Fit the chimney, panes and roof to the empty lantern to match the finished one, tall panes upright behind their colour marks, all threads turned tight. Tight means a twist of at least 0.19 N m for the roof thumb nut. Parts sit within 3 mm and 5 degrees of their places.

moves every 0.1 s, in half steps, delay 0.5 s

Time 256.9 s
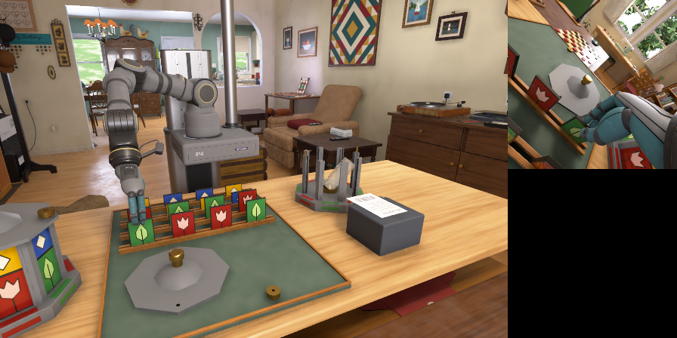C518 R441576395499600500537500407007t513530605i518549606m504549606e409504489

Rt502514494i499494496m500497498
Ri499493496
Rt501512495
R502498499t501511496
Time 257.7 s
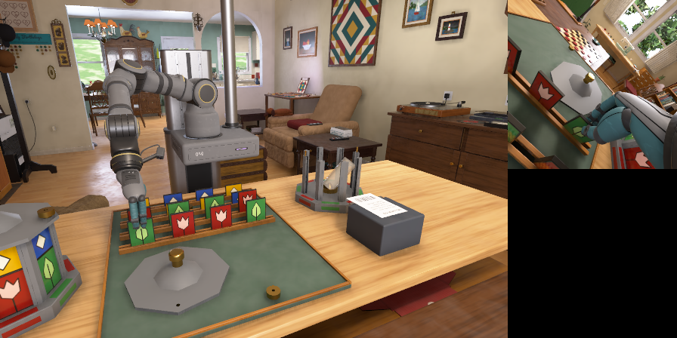C518 R442579395499600500537500407000t513533604i517546605m503546605e409505489

R505414502499498498500
R513396507499496498500
R531396520500490500500
R549404533500486500500
R576424551500478500500
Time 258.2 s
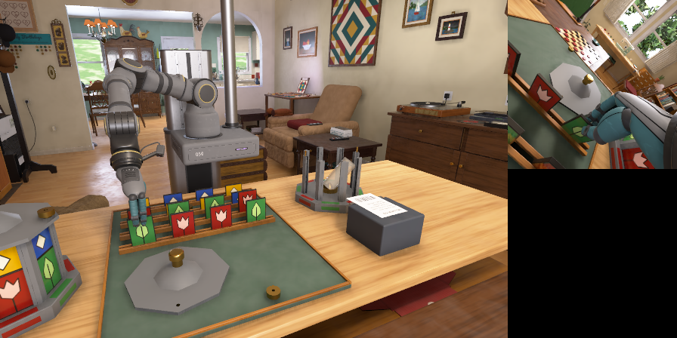C518 R442576395499600500537500407001t512533604i517546605m503546605e409504489

R597442567502474499500
R614458578501468497500
R623466585501466497500
R626470588499464498500
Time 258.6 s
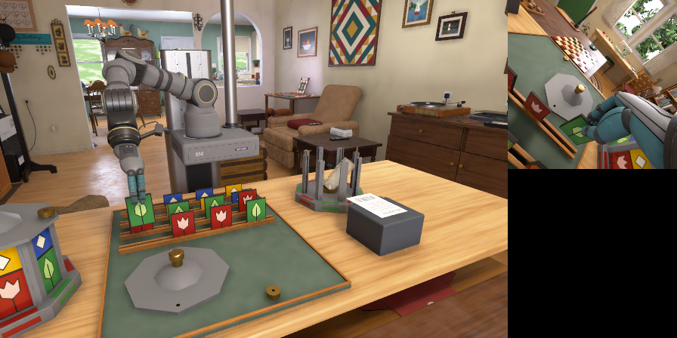C518 R443563396500600500538500408001t512533604i517546605m503546605e409498492

R629472589499464498500
R632472590500464500500
R630472591502464499500
R630472591502464499500
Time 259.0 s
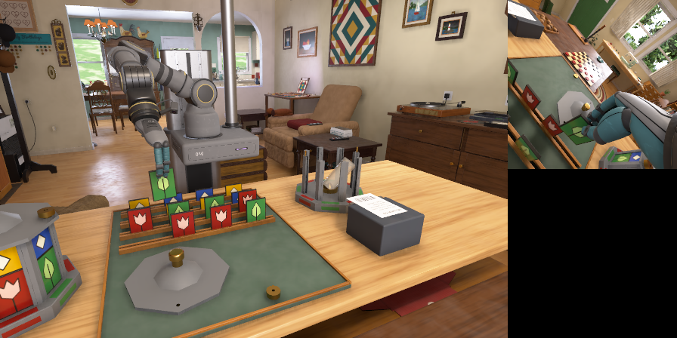C518 R456552405500600500549500413001t512533604i517546605m503546605e409491496

R630472591501462497500e523486488
R629472589499462498500e527488482
R629472589499462498500e533490476
R629472589499464498500e540486473
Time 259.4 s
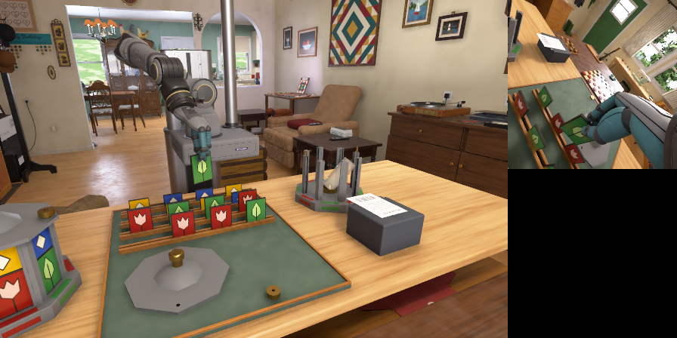C518 R475548418501600499565499424000t512533604i517546605m503546605e411485499

R629472589499464498500e547486469
R630472591499464498500e554486465
R629472589499464498500e562488464
R625476586499466498500e567490464
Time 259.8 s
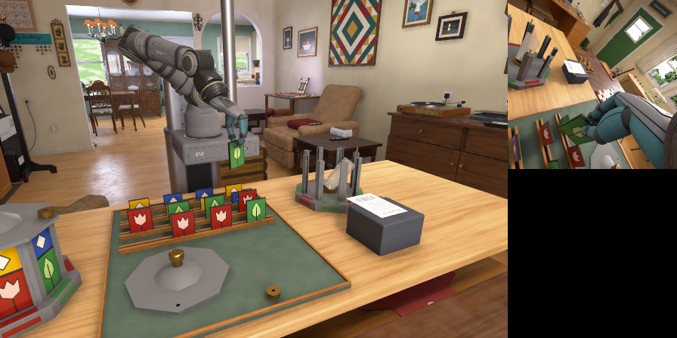C518 R495543432501600499578498438000t512533604i517546605m503546605e415482498

R616482582499466498500
R603488573499470498500
R587494563499474498500
R564504546499482498500
